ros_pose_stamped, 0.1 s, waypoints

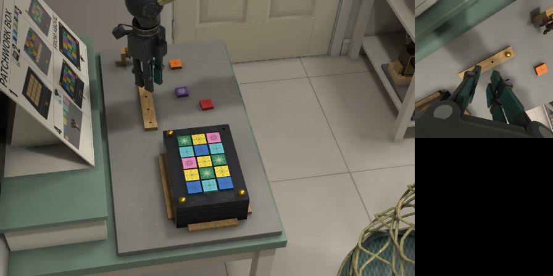R 890 -68 921, 0 0 -100, -44 -90 0, 23. Camera 612 1012 1916, 8 -67 -74, -99 -15 3
pose: {position: {x: 0.8900, y: -0.0676, z: 0.9212}, orientation: {x: -0.974, y: 0.226, z: 0.001, w: 0.001}}
gripper: {position: 0.0230}

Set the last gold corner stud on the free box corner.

pose: {position: {x: 0.9168, y: -0.1290, z: 0.8978}, orientation: {x: -0.974, y: 0.226, z: 0.000, w: 0.000}}
